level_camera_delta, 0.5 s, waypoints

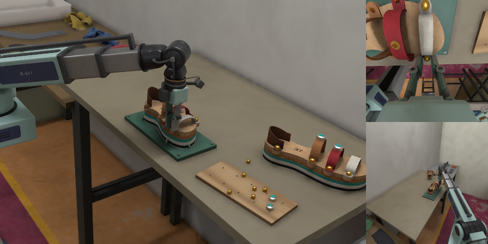R 14 701 1265, 0 100 0, 61 0 -79, 20. Base. Camera 795, 3 48 88, 100 -7 0

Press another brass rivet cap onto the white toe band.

R500485500 B500500500
